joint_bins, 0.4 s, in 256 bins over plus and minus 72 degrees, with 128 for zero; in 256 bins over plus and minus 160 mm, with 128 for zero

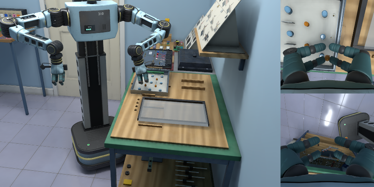R joints 84 76 -101 125 -102 77 65, 372 -290 110, -1 -1 -100, -97 26 0, 28, tips 19 -22 109, 19 22 109, -19 23 109, -19 -23 109. L joints 70 44 -92 107 -122 90 41, 456 209 71, 14 26 -95, 90 -43 1, 5, tips 19 11 109, 19 -11 109, -19 -12 110, -19 12 111. Torso joints 734. Base. Camera 1775 -388 777, -81 35 -47, 38 92 2

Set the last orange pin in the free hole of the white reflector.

128 128 128 128 128 128 128 65 128 128 128 128 128 128 128 128 128 128 128 128 119 152 128 154 128 138 169 12 128 128 128 128 128 128 128 128 128 128 127 128 128 128 128 128
